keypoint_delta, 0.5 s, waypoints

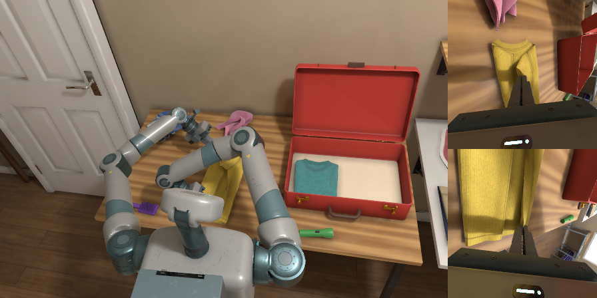R -176 1257 859, 64 75 -18, 72 -66 -20, 4. L -154 1235 1177, 63 75 -18, 73 -66 -20, 2. Base. Camera 2050, -8 72 69, 99 11 0

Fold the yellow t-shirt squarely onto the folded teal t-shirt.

R492515503515487495507491497 L489532502507493499515488497
